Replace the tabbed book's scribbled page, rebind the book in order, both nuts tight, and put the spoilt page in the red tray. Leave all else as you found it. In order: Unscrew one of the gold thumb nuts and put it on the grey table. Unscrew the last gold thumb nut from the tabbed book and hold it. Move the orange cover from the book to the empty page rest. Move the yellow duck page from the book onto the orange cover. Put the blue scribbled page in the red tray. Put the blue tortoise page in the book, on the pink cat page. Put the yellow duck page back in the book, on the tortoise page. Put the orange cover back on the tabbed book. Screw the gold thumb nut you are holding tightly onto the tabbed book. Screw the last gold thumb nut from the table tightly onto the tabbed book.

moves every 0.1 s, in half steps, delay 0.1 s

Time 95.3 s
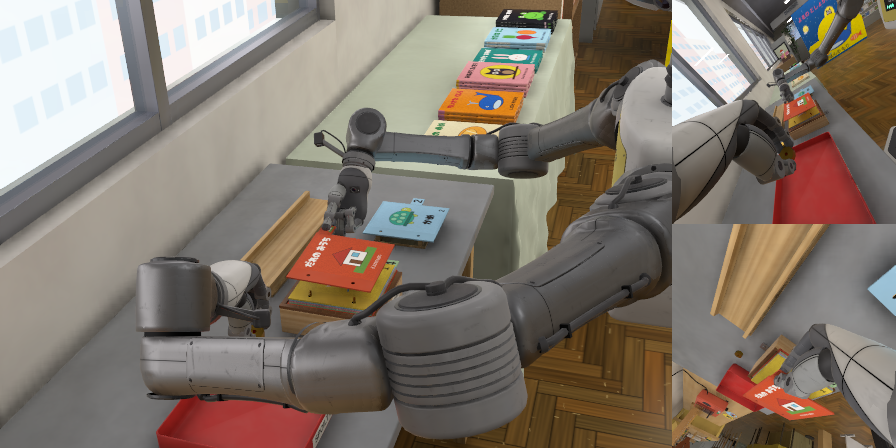C528 R484675575467505406502600504000t518545633i518558635m507549568r489547560e586664627 L462650462510595529484530406016t516467634i526435635m507435634r489453560e516594372

R504498502t503534481 L504498502t497485495
Rt503534481 L506498502t497486495i498508497
Rt503534481 Lt497486496
Rt503534481 Lt497486496
Rt503534481 Lt497486496
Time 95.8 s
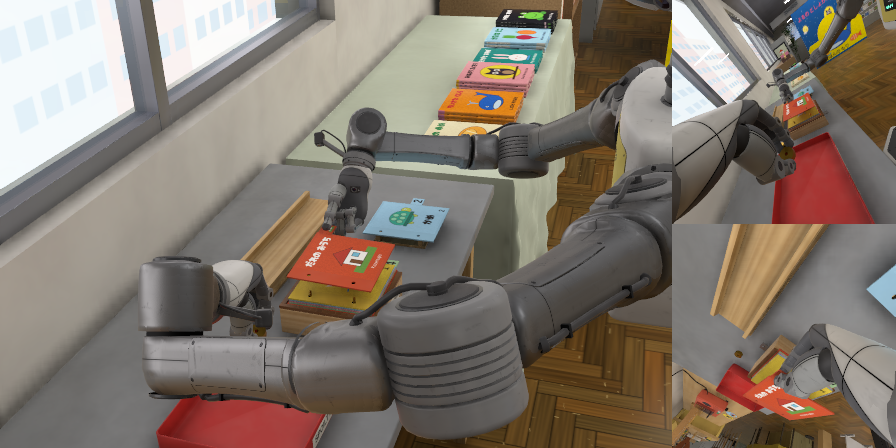C528 R485675575467505406502600504000t518545633i518558635m507549568r489547560e587664627 L463651463510595529484530406016t516467634i526435635m507435634r489453560e516594372

Rt503534481 Lt497486496
R502498506500506500500t503534481 L502496502t497486496
R504496512500516498500t503534481 Lt497485496
R508492522502532496500t503534481e534506512 Lt497485496
R510486532504546494500t503534481 Lt497485496
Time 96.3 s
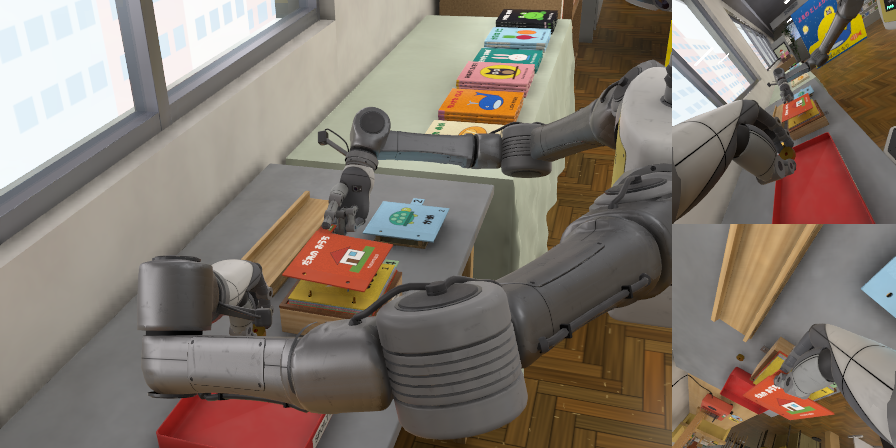C528 R485674577456506410504600505000t518545633i518558635m507549568r489547560e591664628 L463650463510595529484530406016t516467634i526435635m507435634r489453560e516594372

R510484540504558492500t503534481 Lt497486496
R510482546504566492500t503534481 Lt497486496
R510484546504568492500t503534481 Lt497486496
R510488542504570490500t503534481e530476522 Lt497486496
R506498536502570490500t503534481e514486510 Lt497486496e494496506
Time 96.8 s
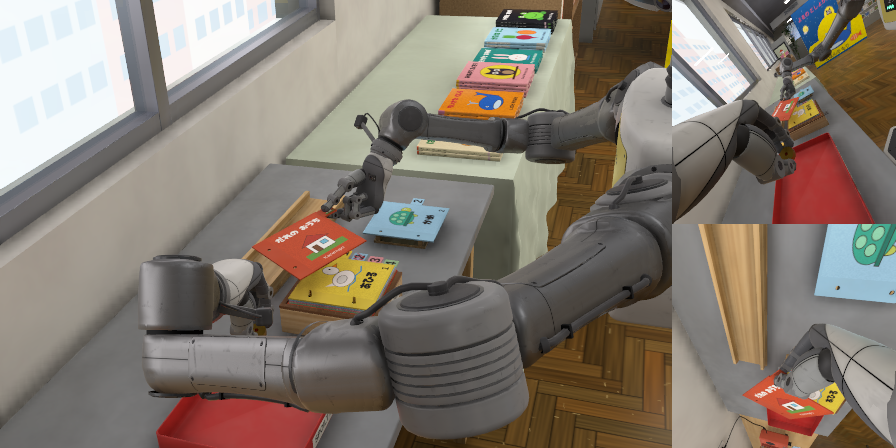C528 R485671590416514448514599504000t518545633i518558635m507549568r489547560e603659635 L463650463510595529484530406016t516467634i526435635m507435634r489453560e516594372

R504512532502572492500t503534481e502500500 Lt497486496
R504526528500572496500t503534481e492516488 L502498500500500500500t497486496
R504536526500572498500t503534481e482536476 Lt497485496
R502542522500568500500t503534481 Lt497485496
R500542520500564500500t503534481 Lt497485496
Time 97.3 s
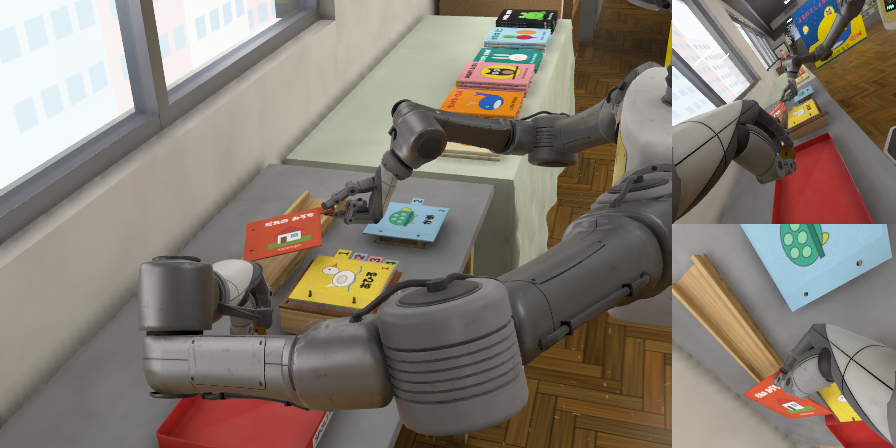C528 R485678600402517507516599495000t518545633i518558635m507549568r489547560e602664632 L463650463510595529484530406016t516467634i526435635m507435634r489453560e516594372

R500544514498550500500t503534481 Lt497486495
R500544508498536502500t503534481 Lt497486495
R502542504500520502500t503534481 Lt497486495
R504538502502508502500t503534481 Lt497486496
R504528502502502502500t503534481 Lt497486496
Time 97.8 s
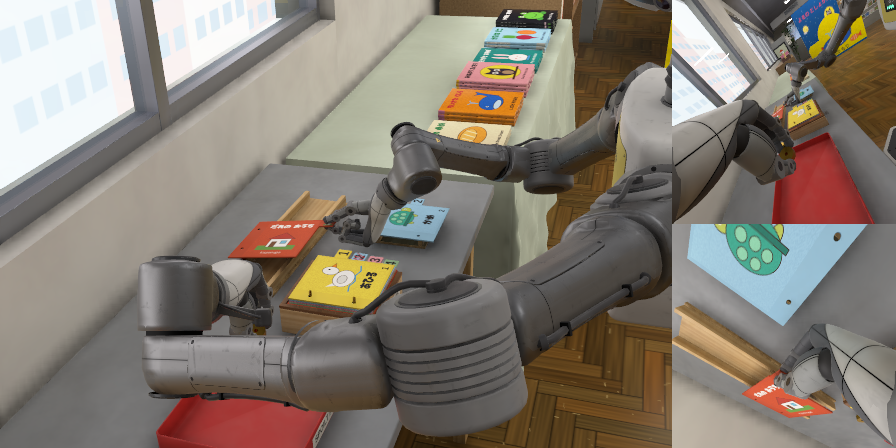C528 R485688603407515533513599491000t518545633i518558635m507549568r489547560e599672625 L463650463510595529484530406016t516467634i526435635m507435634r489453560e516594372

R502520500t502531484i507467481 Lt497486496
Rt501515494i503484493 Lt497486496
R502502500500500498500t500499500i500501500 Lt497486496
R502496500502500496500 Lt497486496
R500492500504498494500 Lt497486496
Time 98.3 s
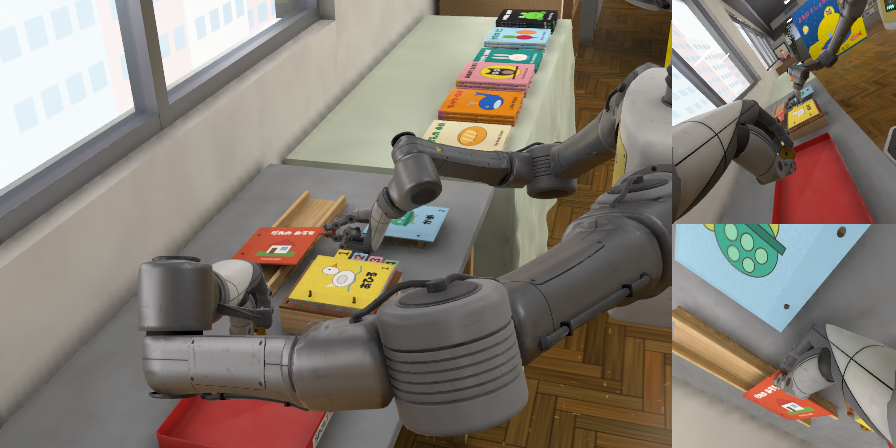C528 R485692603407515534513599492000t517544634i518559635m507549568r489547560e600674624 L463650463510595529484530406016t516467634i526435635m507435634r489453560e516594372

R498492500500498490500t500500499i500500499 Lt497486496
R498496502496500482500 Lt497486496
R496500502494500476500t499497500i499503500 Lt497486496
R494502504492500470500t499495500i499504500m500498503r500498504 Lt497486496
R492504504488500466500t499491501i499508501m500498504r500498505 Lt497486496
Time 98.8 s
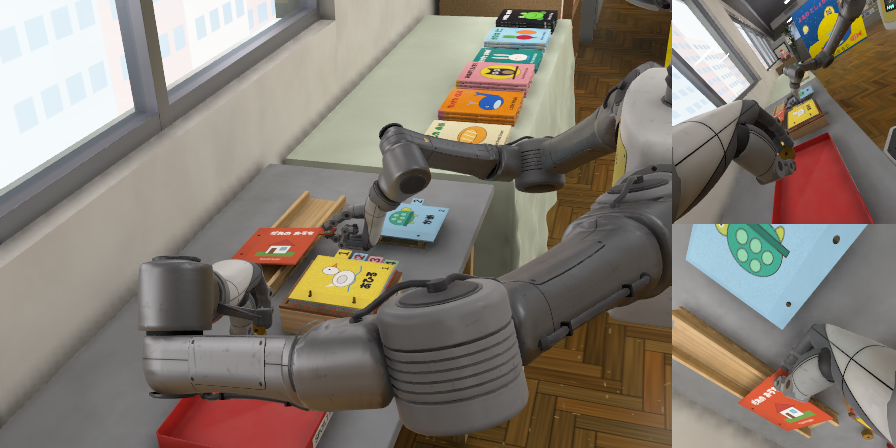C528 R484692603410529532527596490000t517542633i517562635m507549568r489547560e594671625 L463650463510595529484530406016t516467634i526435635m507435634r489453560e516594372

R492504504486500464500t499496501i499503501m500497505r500499506 Lt497486496
R492504504488500466500t499495501i499505501m500500507r500499506 Lt497486496
R494502504488500466500t499495500i499505500r500499505 Lt497486496
R494502502490500472500m500500504r500499504 Lt497486496
R496502502492500480500m500500502 Lt497486496
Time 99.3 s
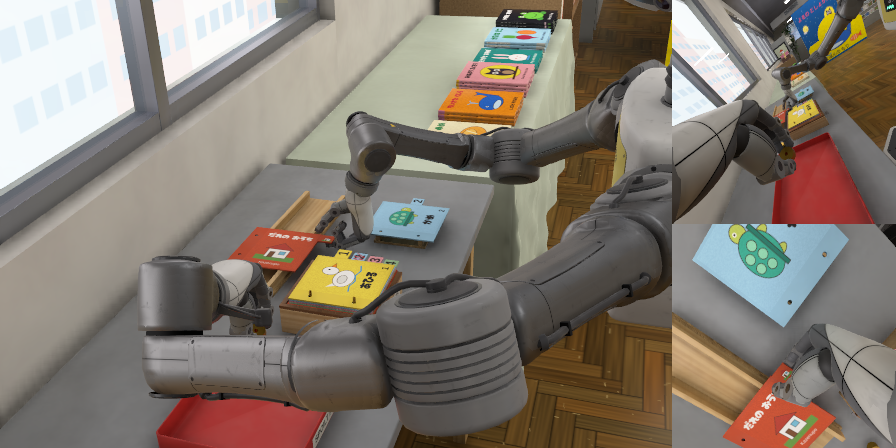C528 R482694604423558527554582480010t516533634i516571636m507547577r489544570e581665623 L463650463510595529484530406016t516467634i526435635m507435634r489453560e516594372

R498502502496500488500i500501500m500500502 Lt497486496
Ri500499500 Lt497486496
Rm499501502 Lt497486496
Lt497486496
Lt497486496
R506498500 Lt497486496
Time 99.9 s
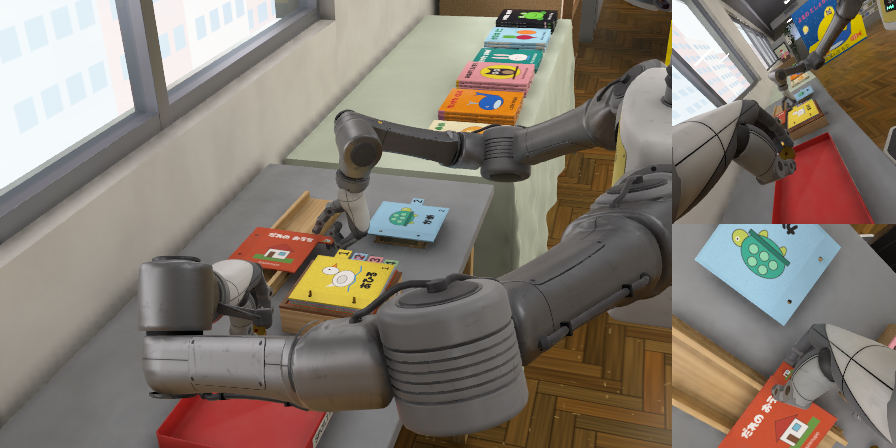C528 R482695604428564526560577478012t515531634i516571636m506547580r489544571e577663622 L463650463510595529484530406016t516467634i526435635m507435634r489453560e516594372

R512498498 Lt497486496
R522498494 Lt497486496
R532496492 Lt497486496
R536484490500500502500 Lt497486496
R538470490502500506500e518480524 Lt497486496
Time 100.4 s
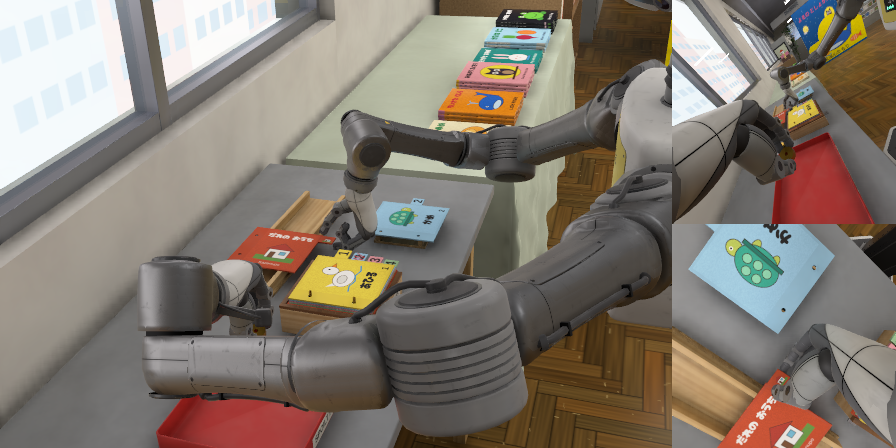C528 R486695602428564526560577478012t515531634i516571636m506547580r489544571e579663623 L463650463510595529484530406016t516467634i526435635m507435634r489453560e516594372

R534454490504498510500e520470532 Lt497486496
R530442490504492512500i500499500 Lt497486496
R524446490500482514500t500501500i500498500 Lt497486496
R520458490498470512500t500508498i501491498m500500499r500500499 Lt497486496
R514474492498456512500t500501500i500498500m500500501r500500501 Lt497486496
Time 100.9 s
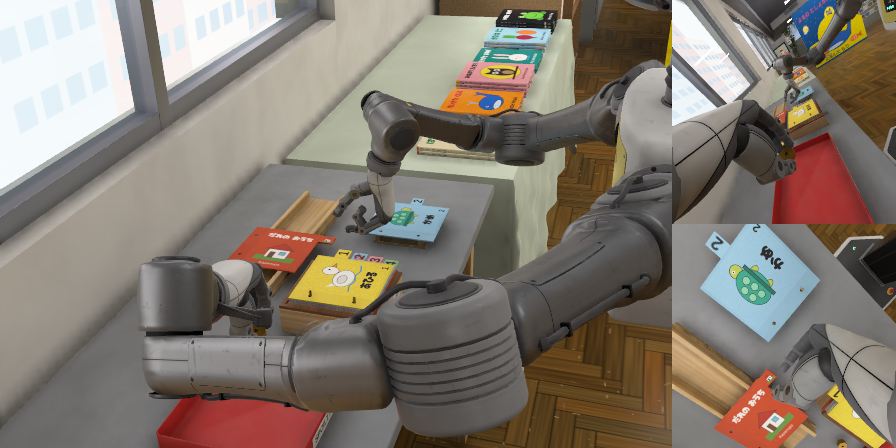C528 R493683599420556521554583485011t515531634i516570636m506547580r489544571e585658630 L463650462510595529484531406016t516467634i526435635m507435634r489453560e516594372

R510486492496446510500t500506499i501493498m500500499r500500499 Lt497486496
R508494492496442510500t499497501i499504501m500500501r500500501 Lt497486496
R506496492494442510500 Lt497486496
R506496490494440510500e534502508 Lt497486496
R506494490496440510500e524504504 Lt497486496
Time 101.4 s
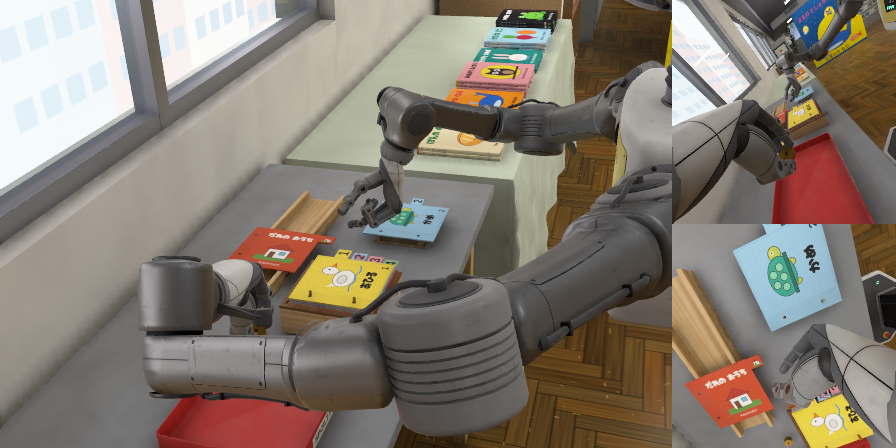C528 R495680594416548474548587509009t516533634i516569635m507547580r489544571e598656636 L463650463510595529484530406016t516467634i526435635m507435634r489453560e516594372

R504494490496440510500 Lt497486496
R502496490496440510500 Lt497486496
R500496488494440510500 Lt497486496
R500496488496442510500 Lt497486496
R500496486496442512500 Lt497486496
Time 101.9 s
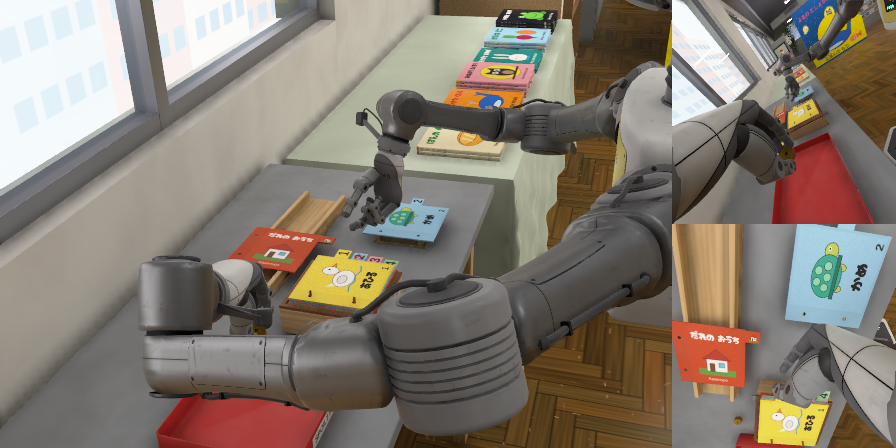C528 R496678590438540433531591526010t516532634i516569636m507547580r489544571e599656636 L463650463510595529484530406016t516467634i526435635m507435634r489453560e516594372

R500496484494442512500 Lt497486496
R498506482492450510500 Lt497486496
R496518480488462510500 Lt497486496
R496532478486476510500 Lt497486496
R496540478482488510500 Lt497486496
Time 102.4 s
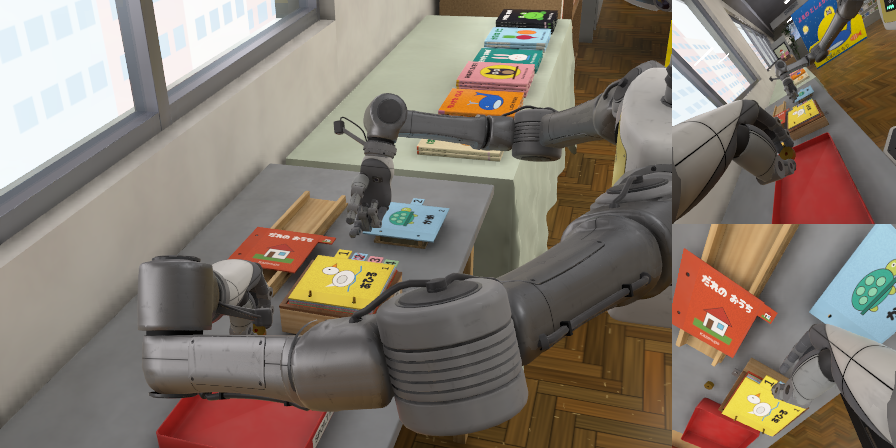C528 R496680585465530411512595528010t516532634i516569636m507547580r489544571e595658634 L463650463510595529484530406016t516467634i526435635m507435634r489453560e516594372

R496536480484496508500e502546472 Lt497486496
R498528486488500506500 Lt497486496
R500514492 Lt497486496
Lt497486496
R502500500500500500500 Lt497486496
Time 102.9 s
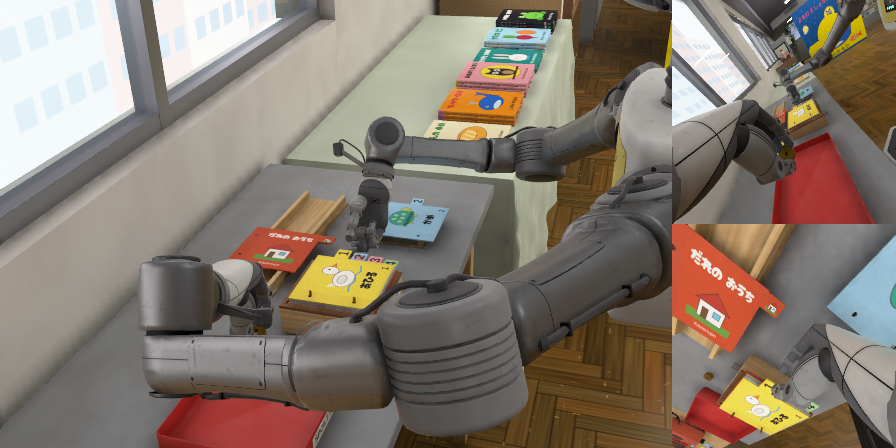C528 R495687581466519408506598518010t516532634i516569636m507547580r489544572e596667628 L463650463510595529484530406016t516467634i526435635m507435634r489453560e516594372

Lt497486496
Lt497486496
Lt497486496
Lt497486496
R500498494496500502500 Lt497486496
R496498486492500502500 Lt497486496
R492500476488498504500 Lt497486496
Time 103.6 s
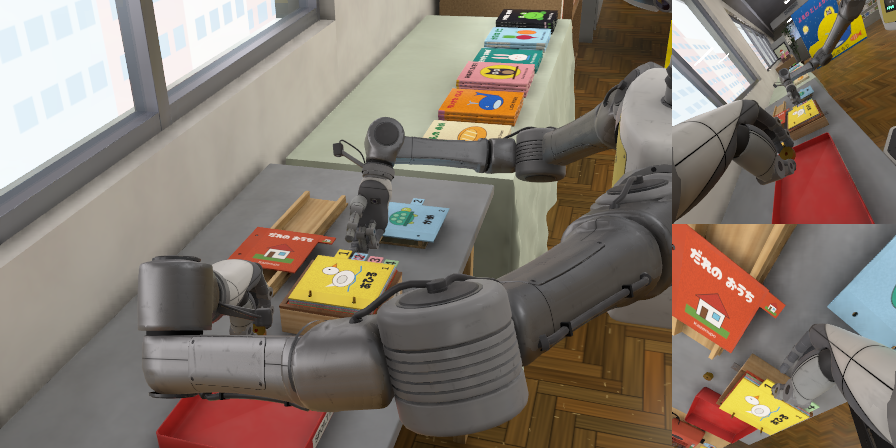C528 R495687580466518407506598517010t516532634i516569636m507547580r489544572e595668627 L463650463510595529484530406016t516467634i526435635m507435634r489453560e516594372

R488500468484498506500i500499500 Lt497486496
R488502468484498506500t501504500i501495500 Lt497486496
R492500476486500506500 Lt497486496
R498500486t501504500i501494500 Lt497486496
R500500494496500502500t500504500i500495500 Lt497486496
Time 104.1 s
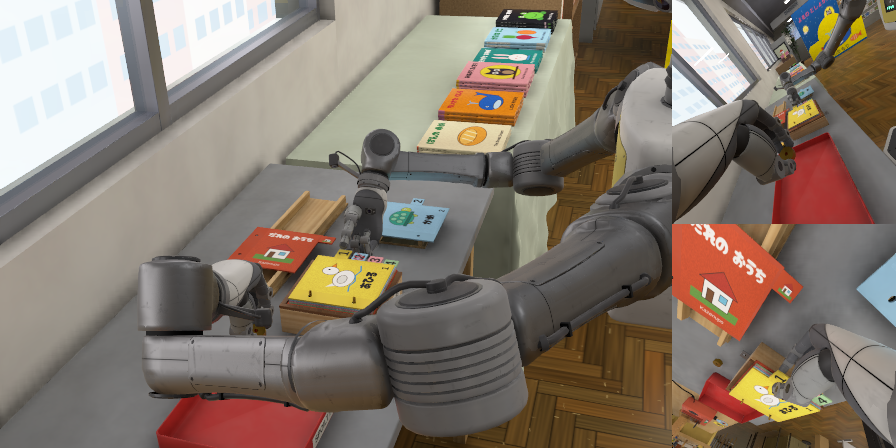C528 R492687573467505406501600505004t516536634i517565636m507547580r489544572e594673623 L463650463510595529484530406016t516467634i526435635m507435634r489453560e516594372

Ri500495500 Lt497486496
Rt500503500i500494500 Lt497486496
Rt501504501i501494500 Lt497486496
Rt501504500 Lt497486496
Rt501505500 Lt497486496
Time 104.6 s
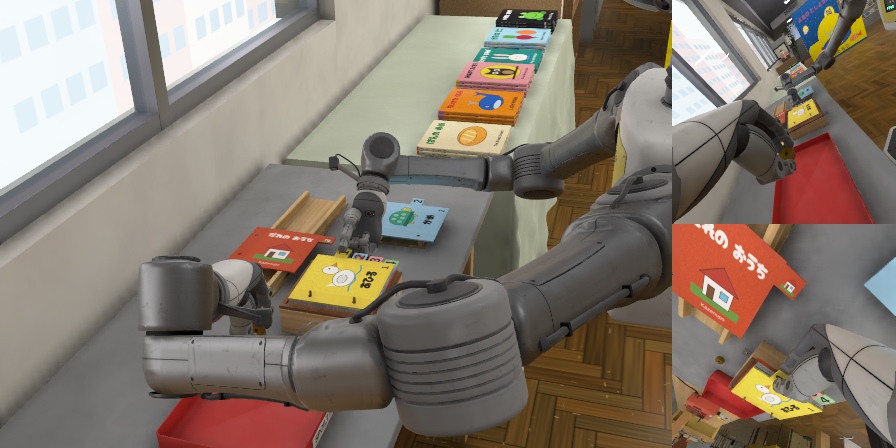C528 R491687573467504406501600504000t517540635i518558636m506547580r489544572e594673622 L463650463510595529484530406016t516467634i526435635m507435634r489453560e516594372

Rt501510496i502488496m500500499r500500499 Lt497486496m500506497
Rt503525489i505474488m500500497r500500497 Lt497486496
Rt505537480i508462478m500500496 Lt497486496
Rt505539478i508462476r500500497 Lt497485496
R502492500t505539479m500500497r500500497 Lt497485496
